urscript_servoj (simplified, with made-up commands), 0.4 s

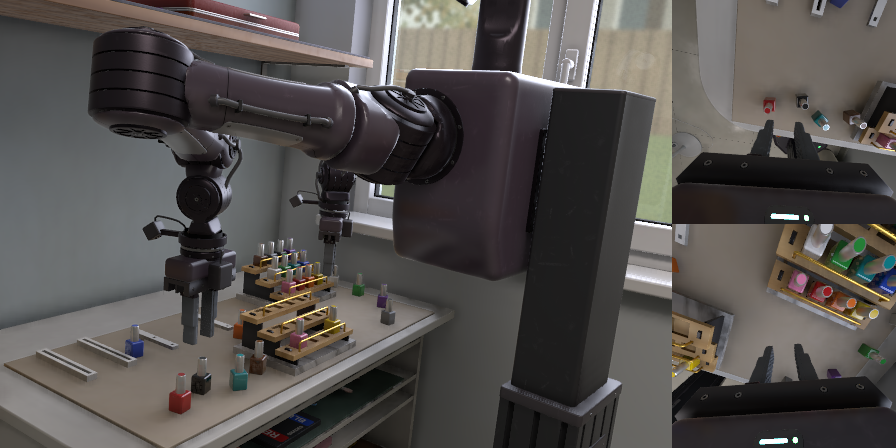R joints 109 34 -125 96 -65 13 -66, 506 -187 118, 0 0 -100, 58 -81 0, 29. L joints 120 76 -132 132 -75 -3 -22, 333 295 122, 0 -1 -100, 25 -97 1, 29. Torso joints 744. Base. Camera -401 857 470, 64 -75 -18, -74 -66 9
right: servoj([1.8940, 0.5932, -2.1746, 1.6725, -1.1291, 0.2189, -1.1467])
right: rq_move(188)
left: servoj([2.0910, 1.3191, -2.2960, 2.3026, -1.3143, -0.0475, -0.3824])
left: rq_move(188)
set_torso([0.744])
set_base([0.000, 0.000, 0.0000])

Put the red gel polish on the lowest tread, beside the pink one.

right: servoj([1.8932, 0.5918, -2.1748, 1.6704, -1.1290, 0.2191, -1.1474])
left: servoj([1.9409, 1.4167, -2.2359, 2.2298, -1.2947, -0.1357, -0.5292])
